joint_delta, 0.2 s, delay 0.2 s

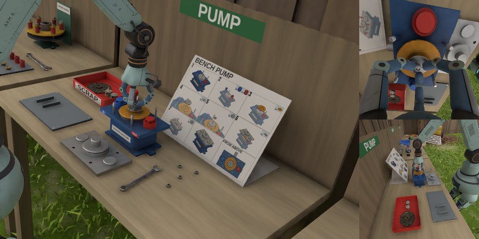R joints 10 20 108 2 45 -169, 448 -83 132, 0 0 -100, -93 38 -1, 17, tips 0 -17 133, 14 8 132, -15 9 133. Torso joints 287. Base. Camera -324 -1022 758, 64 60 -48, 73 -68 12

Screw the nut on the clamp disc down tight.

R500499501502498676489t500502500i495497500m506496500
